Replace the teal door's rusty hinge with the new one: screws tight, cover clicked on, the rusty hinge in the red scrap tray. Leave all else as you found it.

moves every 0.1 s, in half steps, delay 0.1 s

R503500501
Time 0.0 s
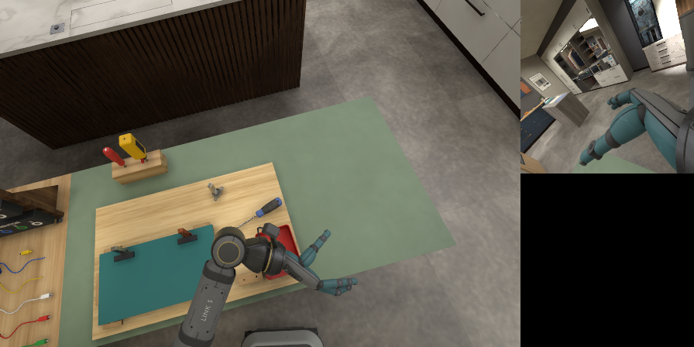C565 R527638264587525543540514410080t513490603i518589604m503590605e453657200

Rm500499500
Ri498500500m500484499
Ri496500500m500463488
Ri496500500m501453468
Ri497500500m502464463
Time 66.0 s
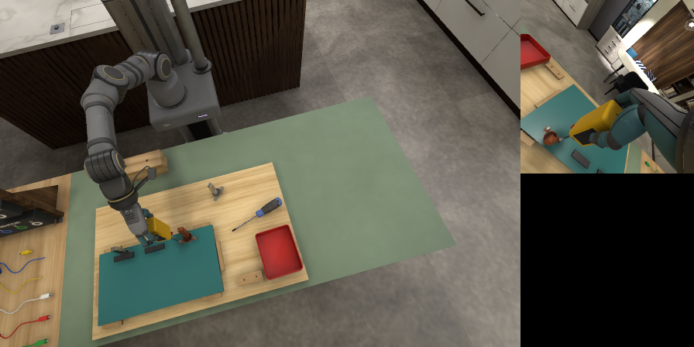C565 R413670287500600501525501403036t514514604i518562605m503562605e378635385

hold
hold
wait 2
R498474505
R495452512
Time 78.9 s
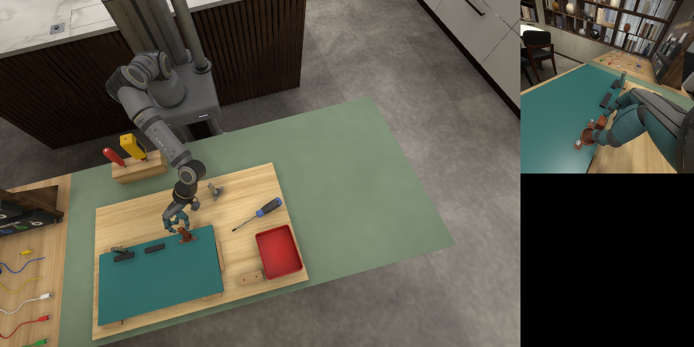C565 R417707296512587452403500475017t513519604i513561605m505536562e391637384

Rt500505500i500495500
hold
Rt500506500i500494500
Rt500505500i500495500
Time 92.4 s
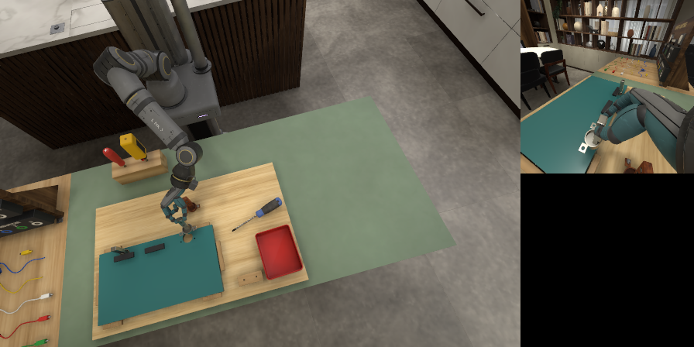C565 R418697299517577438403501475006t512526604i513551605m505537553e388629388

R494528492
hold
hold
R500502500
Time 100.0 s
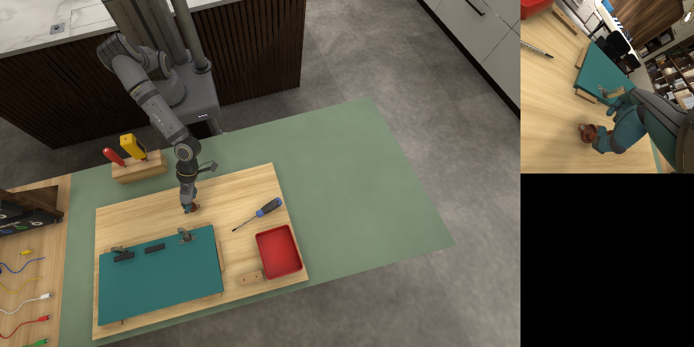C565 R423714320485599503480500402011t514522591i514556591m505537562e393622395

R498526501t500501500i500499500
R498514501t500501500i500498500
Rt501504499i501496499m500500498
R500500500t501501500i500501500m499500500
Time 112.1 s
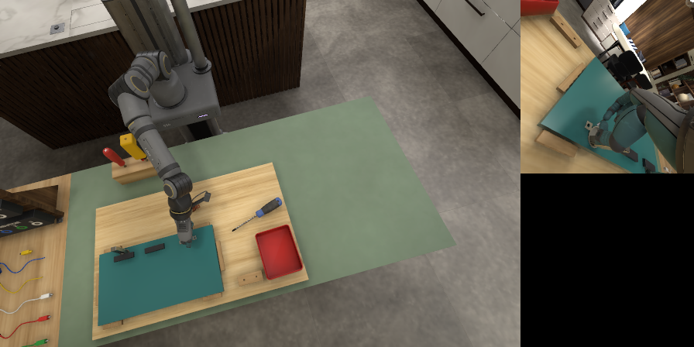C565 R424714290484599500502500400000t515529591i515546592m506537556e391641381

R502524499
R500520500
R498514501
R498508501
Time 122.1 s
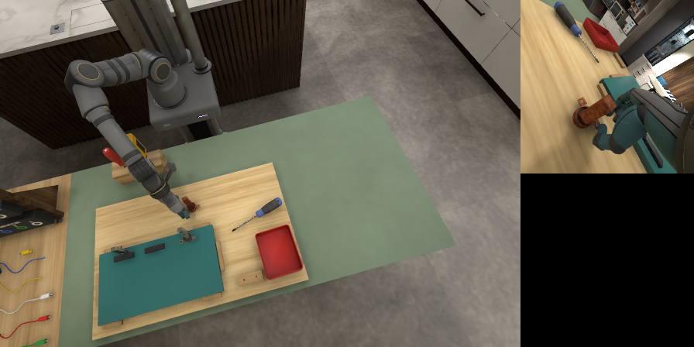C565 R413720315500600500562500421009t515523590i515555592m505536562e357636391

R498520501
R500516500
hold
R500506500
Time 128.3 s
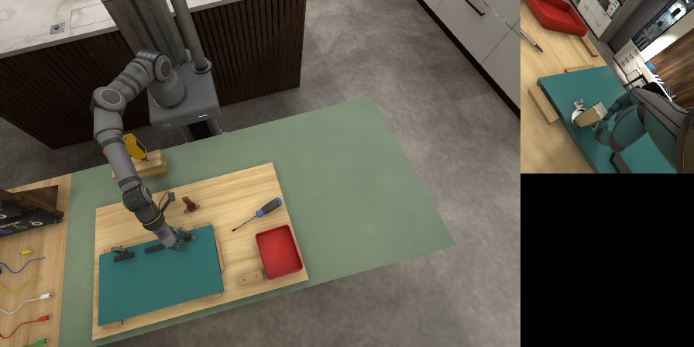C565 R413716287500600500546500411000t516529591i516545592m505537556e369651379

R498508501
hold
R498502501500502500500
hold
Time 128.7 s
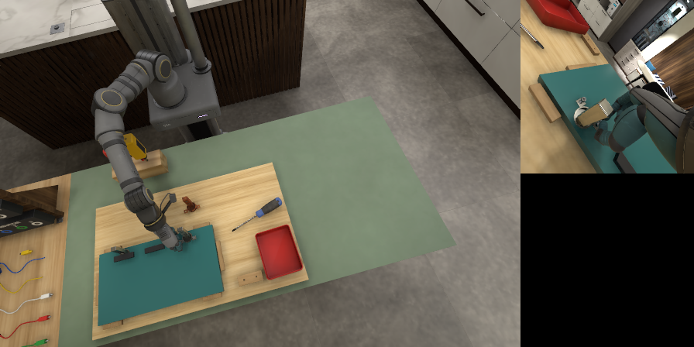C565 R413718287500600500546500411000t516529591i516545592m505537556e369651379

hold
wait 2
R500500500
R499502498
R499504498
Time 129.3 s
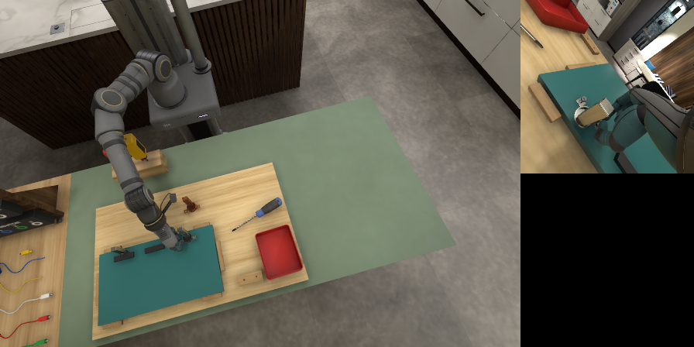C565 R413718287500600500546500411000t516529591i516545592m505537556e369651379

R500506500
R500506500
R500506500
Rt499503498
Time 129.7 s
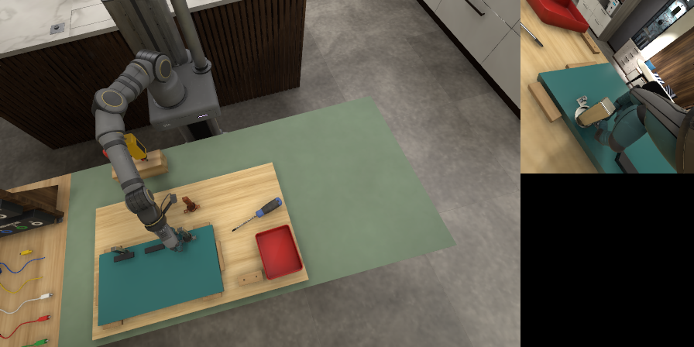C565 R413719287500600500546500411000t516529591i516545592m505537556e370652379

R500504500
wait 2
R500498500t500503499
R500496500
R500492500t500504498i501497498
R500490500t500503499
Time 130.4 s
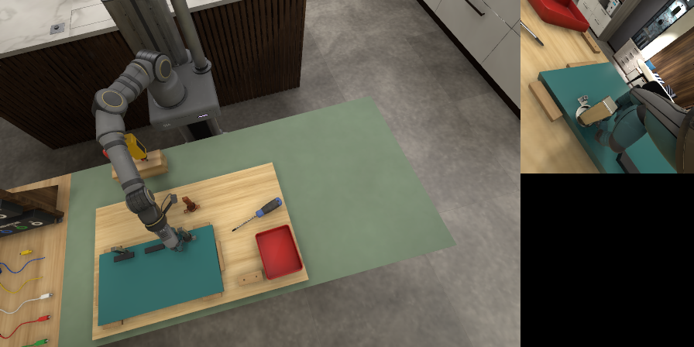C565 R413719287500600500546500411000t515528591i516545592m505537556e370652379

R500490500
R500492500t500502499i500498499
Rt500502499
Ri500499500
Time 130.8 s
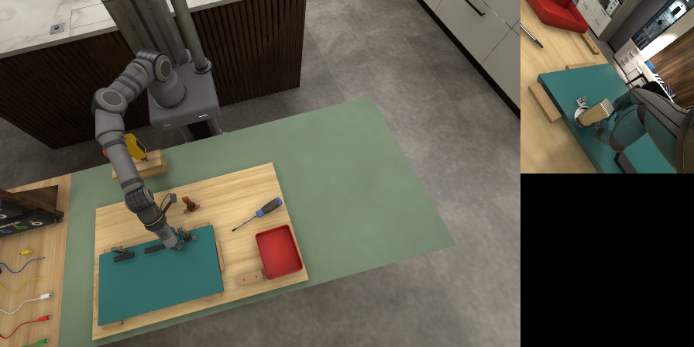C565 R413718287500600500546500411000t515532589i516542591m505537557e370651379

Rt500502499i500498499
Rt500503499m500500499
Ri500497499m500500498
Rt500501500i500499500m500500499
R498496501
R498480501t500499500i500503500m500500502
R498460501t500495501i499509501m500501503
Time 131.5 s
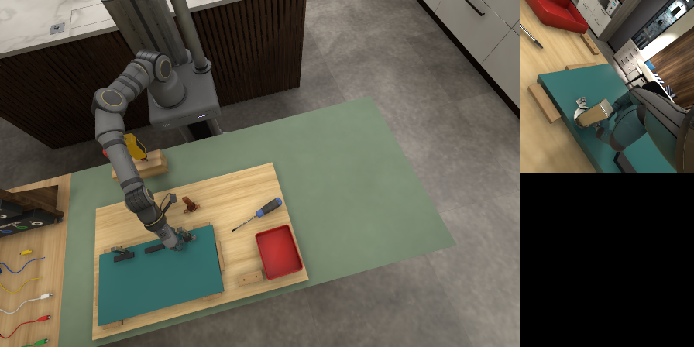C565 R413718287500600500546500411000t515532590i516542591m505537556e370651379

R500436500t499492502i498512501m500501504
R500422500t500493501m500501503
R500426500t500496500m500500502
R500440500i500502500m500500502
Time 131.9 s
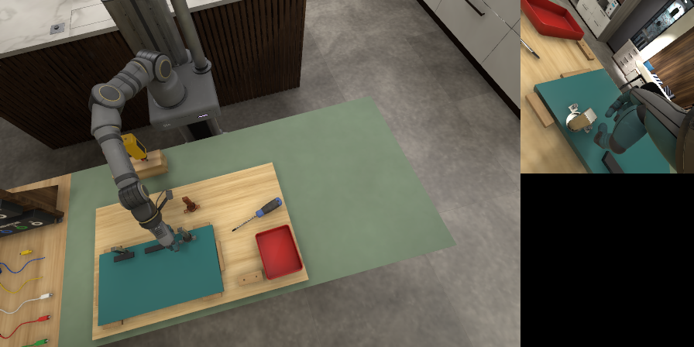C565 R413707287500600500546500411009t515525591i515554592m505538560e370647381

R500464500
hold
R500492500m500499501
Rm500499502
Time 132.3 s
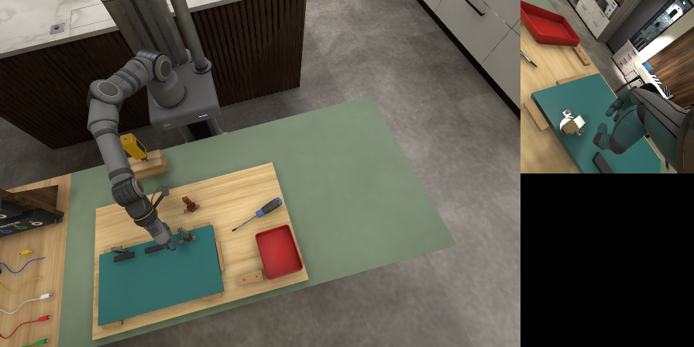C565 R413703287500600500546500411009t515524590i515555592m505538561e370645381

Rm500499501
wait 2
Rt500499501i499501502
Rt500494507i498508508
Rt500482513i498521513
Rt500473512i499528510
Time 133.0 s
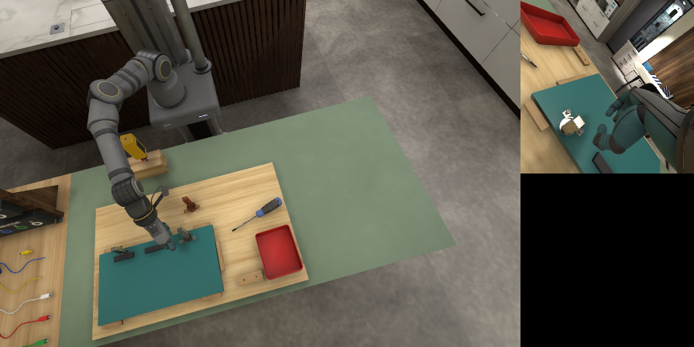C565 R413703287500600500546500411015t515521595i513560598m505537562e370645381

Rt498473506i500524503
Ri501514499
Rt499491499
hold
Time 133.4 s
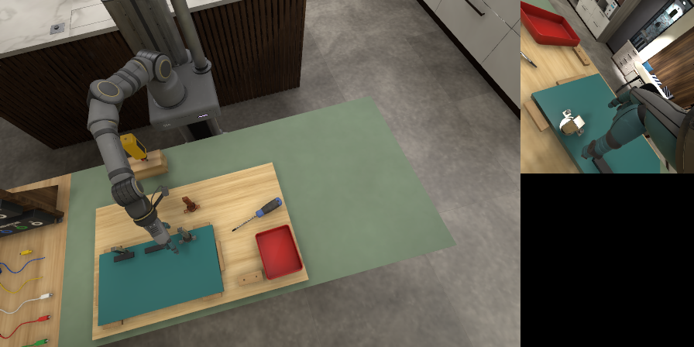C565 R413703287500600500546500411058t513492604i513588604m505537562e370645381

hold
R494500505497508490500t500509501i500495501e478494509
R486500512494518480500t500511501i500489501e461482520
R477498521491534466500t500512501i500489501e447462537
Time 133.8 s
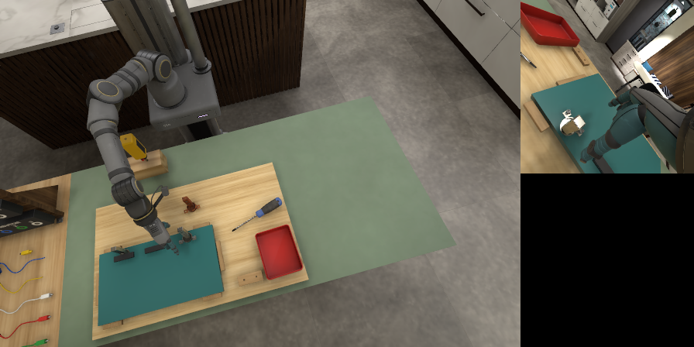C565 R412703288503600499543498410050t513497605i513583605m505537562e368644382

R473498530488548456500t500511500i500487500e454442547
R477500534491558453500t499511500i499489500e481424550
R483504536495566451500t500504500i500495500e524414546
R491506534504570455500t500501500i500498500e576408541
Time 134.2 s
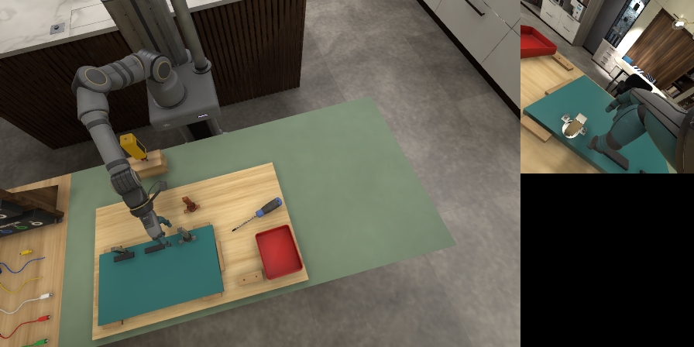C565 R410703292524596490515486402032t513509605i513570605m505537562e364634389

R498504535509576461500i500498500e615412539
R502494535515580468500t500504500i500494500m500500499e641424541
R505486536517582476500t499500500i500498500m500500501
R509478543518584482500i500499500m500500501
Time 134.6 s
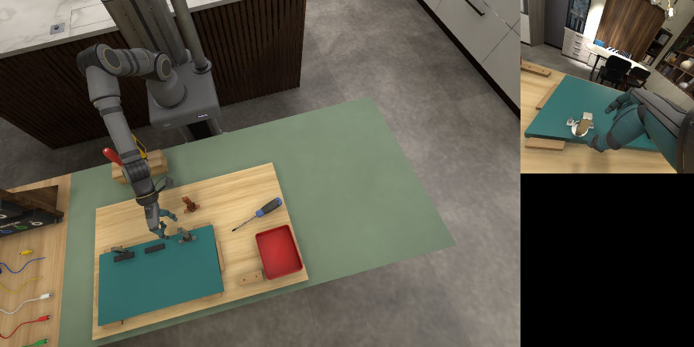C565 R410704297537592484473494404029t513510605i513566605m505537562e382622395

R513474547515582485500t500501500i500501500
R516472557509580491500
R516472566503574492500
R518474577495568494500
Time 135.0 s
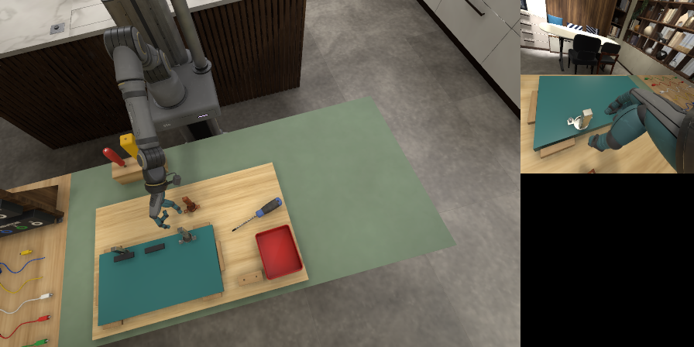C565 R412700305535590474436503423029t513510605i513567605m505537563e401617405

R515474585489564492500
R512476591485558492500e542474580
R509478590481550494500
R505488579482540496500
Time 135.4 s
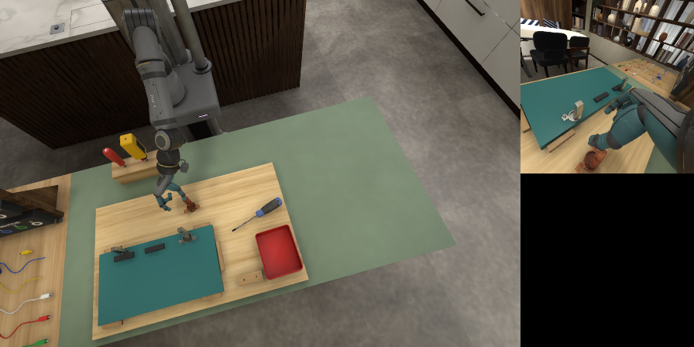C565 R414696318528586458415502447029t513510605i513567605m505537563e409612417

R506500563486530498500
R503512539
R502520521496510500500
R500518509
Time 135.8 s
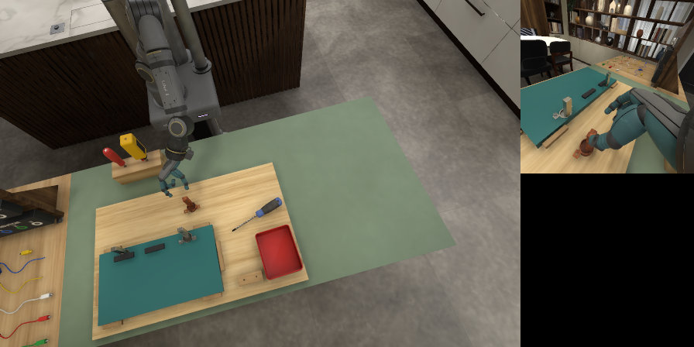C565 R415697326523583449409500459029t513510605i513567605m505537563e411611422

hold
hold
hold
hold
R502518495500504500500t500503500i500497500
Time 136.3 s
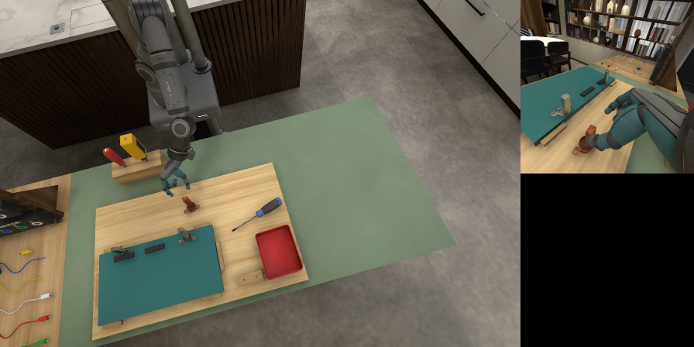C565 R415698326523583449409500459029t513510605i513567605m505537563e412612422

R503534489500508500500t500505500i500495500
R506548486500512500500
R508550485500512500500t500501500i500499500
R506544486500510500500t500505499i500496499m500500499
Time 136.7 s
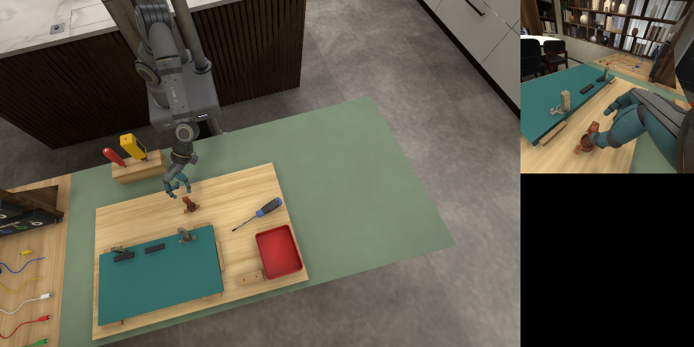C565 R416704325520583448407500464023t513514605i513563605m505537563e417616419

R506532486t500502500i500499500
R503520489t500503500i500497500
R501510493t501507499i501493499m500500498
Rt499500500i500500501m500500501
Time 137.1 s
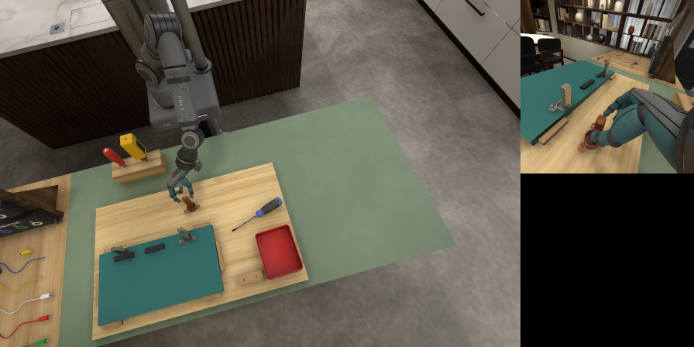C565 R416708323519583447406500466017t513518604i513559605m505537562e421619416

Rt500502500i500499500m500500501
Rt499503500i499497500
Rt500504500i500495500
Rt500504500i500496500
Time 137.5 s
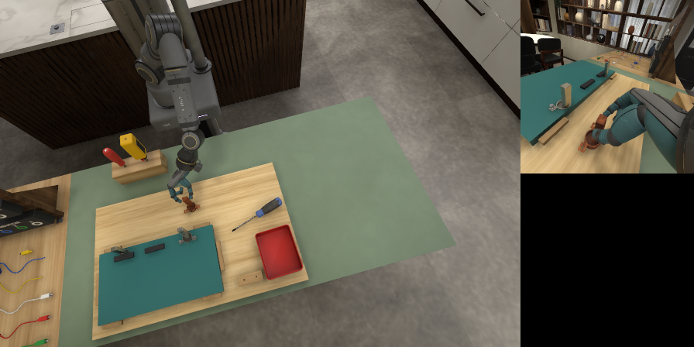C565 R416709323519583447406500466012t513522604i513556605m505537562e421619416

Rt500504500i500496500
Rt500504500i500495500
Rt500504500
Rt500501500i500499500
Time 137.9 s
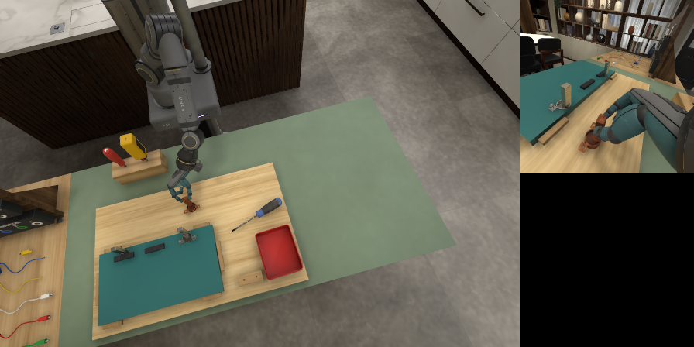C565 R416709323519583447406500466007t513525605i513553606m505537562e421619416

Rt500505498i501495498m500500499
Rt501510497i502491497m500500497
Rt501512496i502489496
R499492498m500500497
R499486498i501489496m500500497
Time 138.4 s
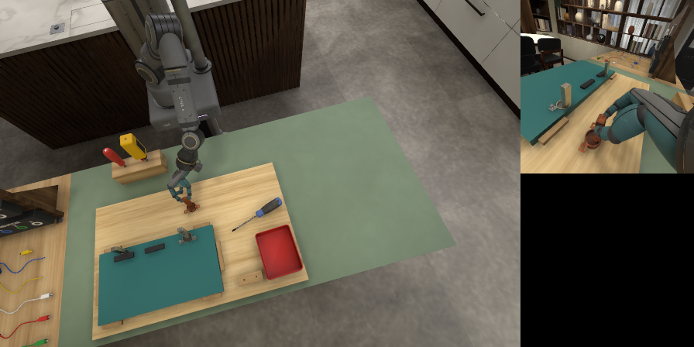C565 R416709323519583447406500466006t513526604i513552605m505537560e421619416

R497476499t501511497
R498468501m500500497
R498462501
R498458501
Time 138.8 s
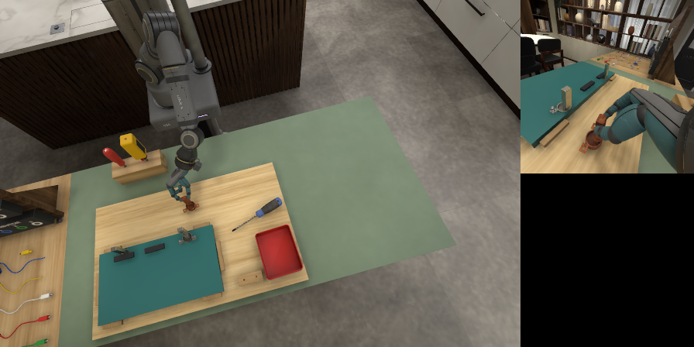C565 R416705323519583447406500466006t513526604i513551605m506537557e418617418

R499464498m500500498
R499472498
hold
Rm500501498
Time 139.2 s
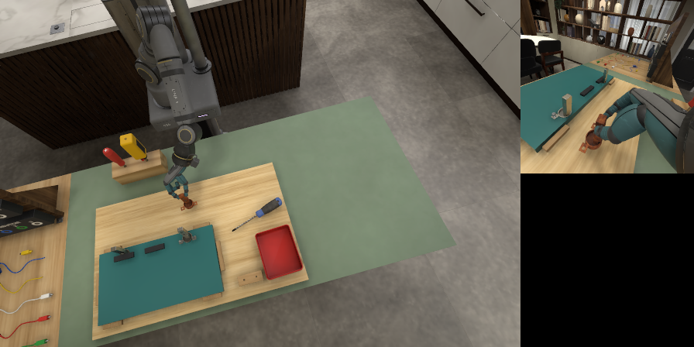C565 R416700323519583447406500466006t513526604i513551605m506537555e415615419

hold
hold
B500501500
B500508500
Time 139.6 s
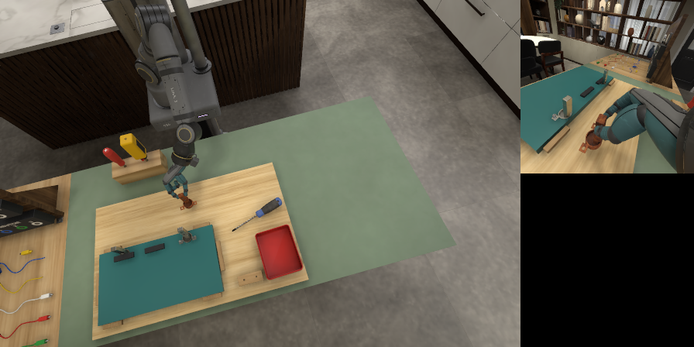C565 R416699323519583447406500466006t513526604i513551605m506538553e415615419

B500520500
B500535500
B500548499
B499558499
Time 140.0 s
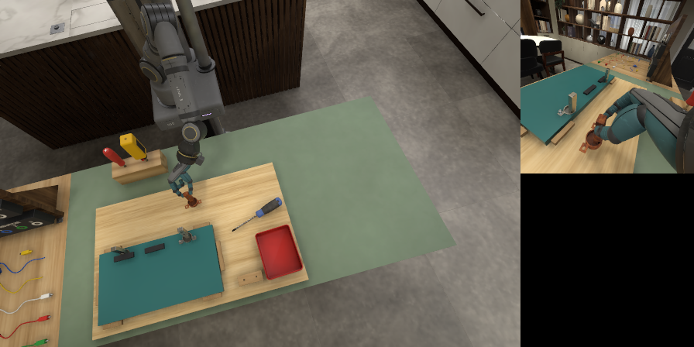C565 R428699326519583447406500466006t513526604i513551605m506538553e427615422

B499563499
B499565499
B500562499
B500556500
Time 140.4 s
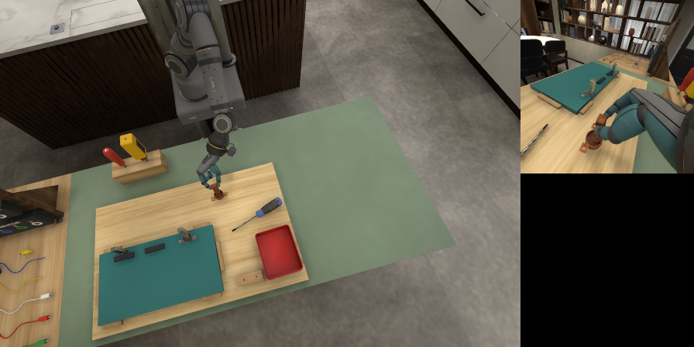C565 R450699332519583447406500466006t513526604i513551605m506538553e452615429

B500546500
B500534500
B500519499
hold
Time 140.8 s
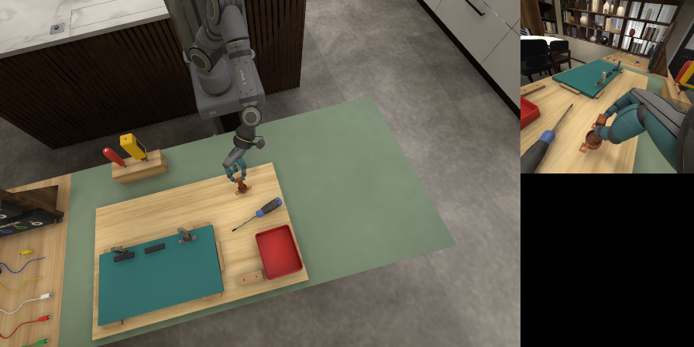C565 R467699336518583447406500467006t513526604i513551605m506538553e466615432

hold
hold
hold
hold
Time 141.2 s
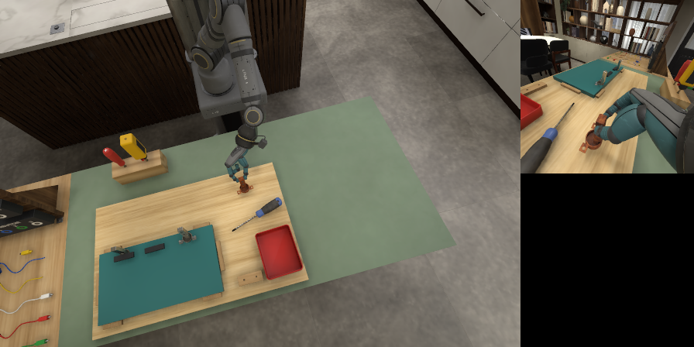C565 R467699336519583447406500467006t513526604i513551605m506538553e466615432

hold
hold
R510496477500494500500
R523492454500486500500
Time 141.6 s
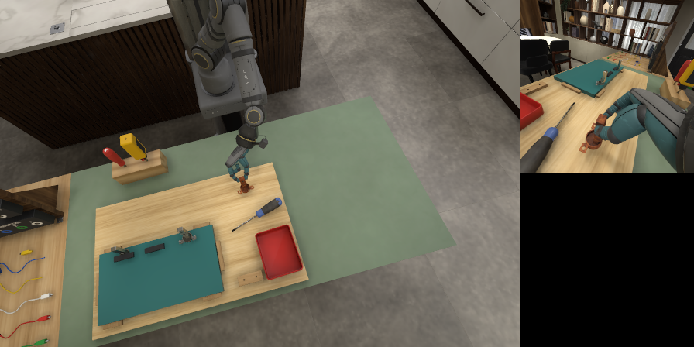C565 R467699336519583447406500466006t513526604i513551605m506538553e466615432

R537486424499478498500
R547484405497472499500
R553480393497468499500
R556480387497466499500
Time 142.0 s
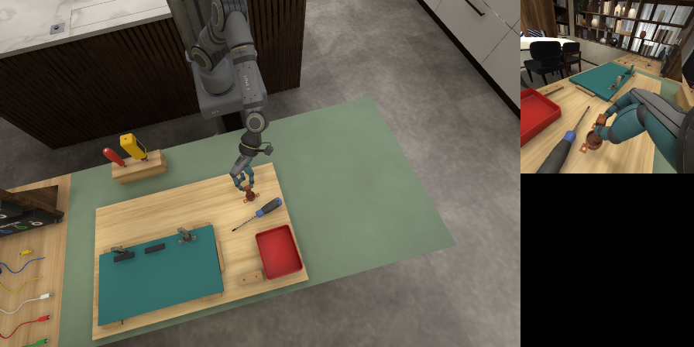C565 R474697323525583450411500455006t513526604i513551605m506538553e468619425

R557480384497464499500
R557480384496464497500
R557480384496464497500
R556480387496466497500
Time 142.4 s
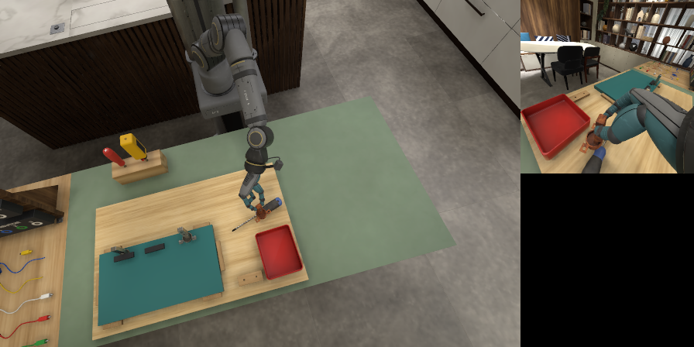C565 R484695306535582455421500439006t513526604i513551605m506538553e466626414

R550486397497470499500
R541496415497474499500
R526512441
R514522466499490498500
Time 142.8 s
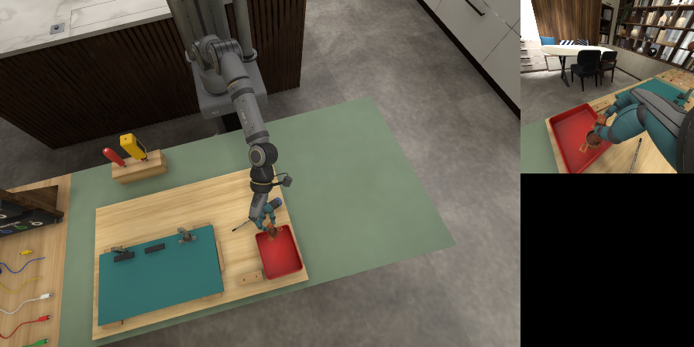C565 R491694292541582459431499428006t513526604i513551605m506538553e462637403

R505522484
hold
R502504499499498498500
hold
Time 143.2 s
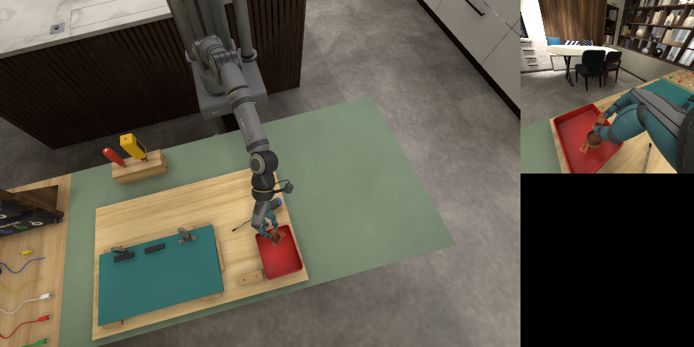C565 R492697290542581460432499427006t513526604i513551605m506538553e462640401

R498500501
hold
hold
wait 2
R498518501
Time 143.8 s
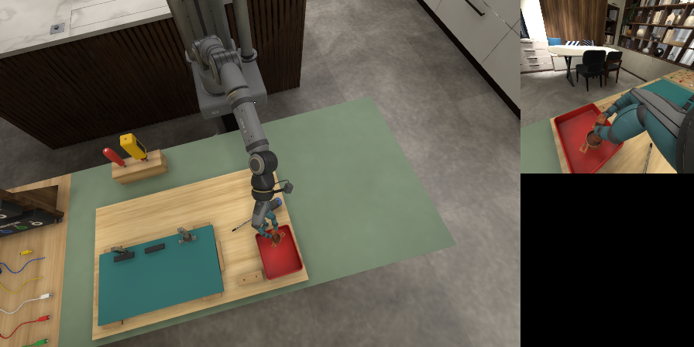C565 R492697290543581460432500426006t513526604i513551605m506538553e462640401

R496538500498500501500
R496552500
R497554499
R497542499
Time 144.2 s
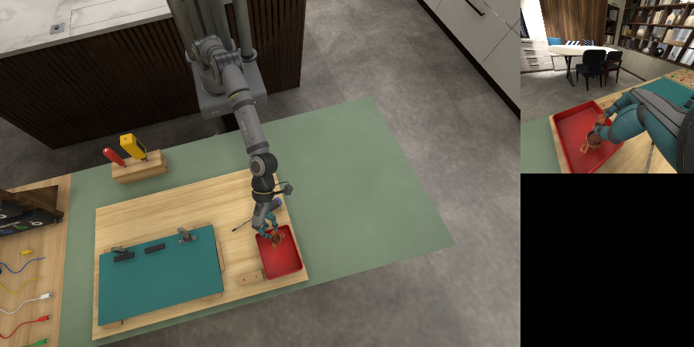C565 R492702290542581460432499426006t513526604i513551605m506538553e463643400

R498530501
R498516501
Rt501509498i501492498
Rt500503499i500497499
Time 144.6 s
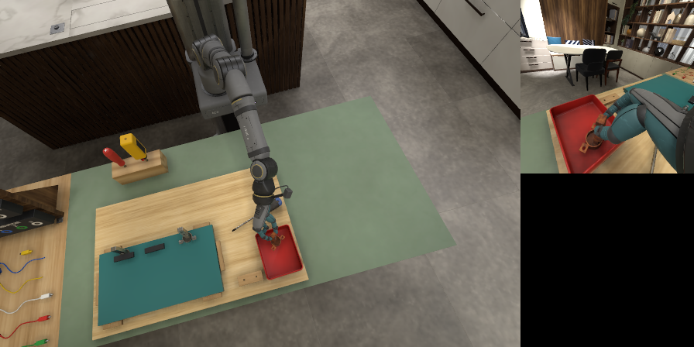C565 R492707290542581460432499426006t513526604i513551605m506538553e464645400

Rt500499500i500501500
Rt500498500i500501500
Rt500498500i500502500
Rt500498500i500502500
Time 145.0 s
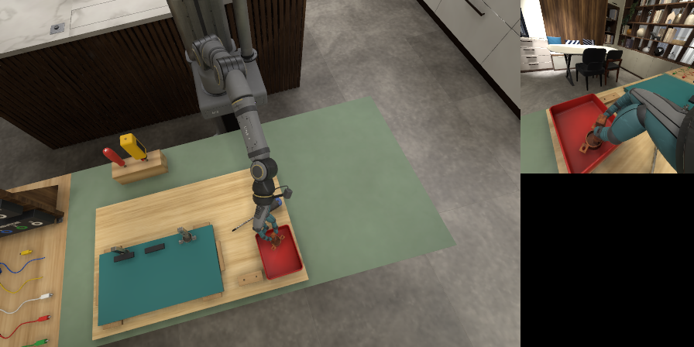C565 R492708290542581460432499426009t512524604i513553605m506538553e464645400

Rt500495500i500506500m500500501
Rt500492500i500508500m500501503
Ri500507500m500498506
Ri500505500m500498506
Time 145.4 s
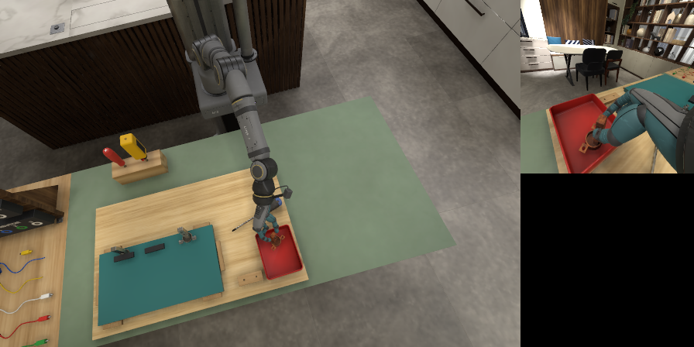C565 R492707290542581460432499426018t512518604i513560605m506538555e464645400

Rm500499506
hold
hold
hold
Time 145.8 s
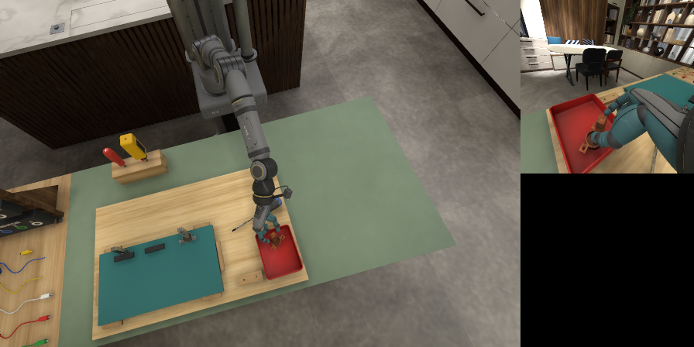C565 R492707290542581460432499426022t512515604i513563605m506537561e464645400

R494476505
R488456511m500500501
R483440516
R483444516
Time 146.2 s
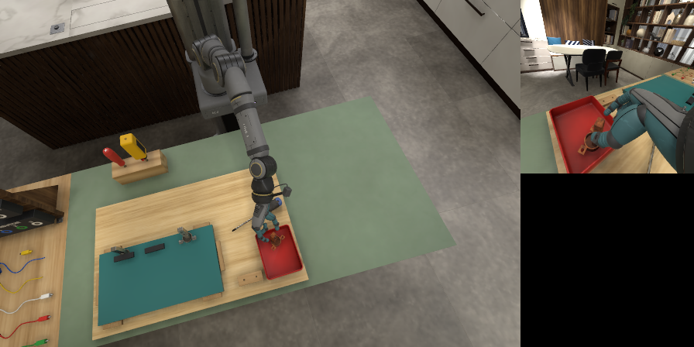C565 R491703291542581459432499426022t512515604i513563605m506537562e463641401

R488460511
hold
R496490502
hold
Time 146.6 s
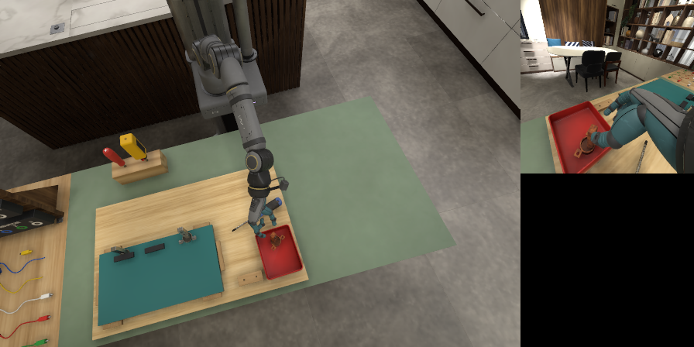C565 R489698293542581460432499426022t512515604i513563605m506537562e462637403

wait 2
Rt500497501i500504501m499500503
Rt500489501i501512501m499503518
Rt500481500i504520500m498521535
Rt501478498i505520498m498541537
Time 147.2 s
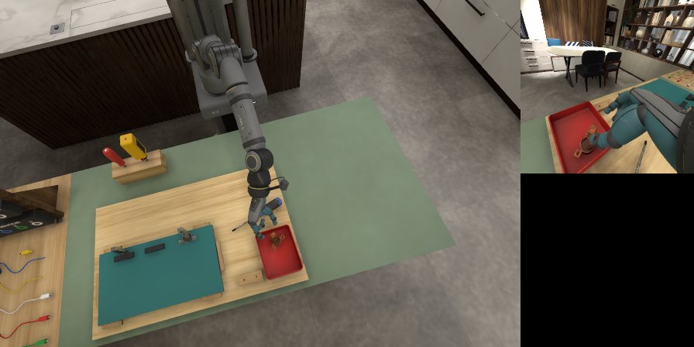C565 R489698293542581460432499426039t512506605i514575606m504540581e462637403

Ri504514498m499549524
Rm500532508
Rm500518500
Rm500507500
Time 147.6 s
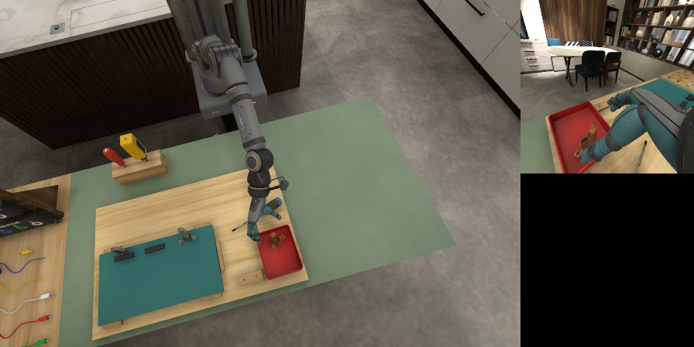C565 R489698293542581460432499426080t513490603i518589604m503586605e462637403

hold
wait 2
R484486517499506498500t500508502i500498501m500497500
R470472538501512497500i500495501m500495499
R448450568503520496500t500507501m500495500e491420561
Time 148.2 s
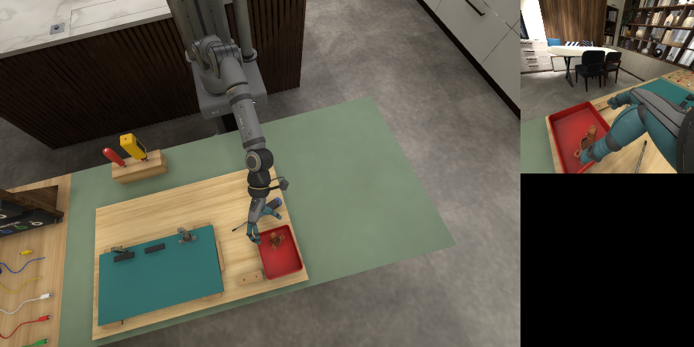C565 R489697293542581459431499427080t513493604i518588605m503589606e463634405

R430434591504528495500i500495500m500495500e484404581
R417424604503532494500t499500500i500499500m500499500
R411420614503534494500t500505501i500496501m500498500
R408418618503536494500t499500500i500498500m500498500
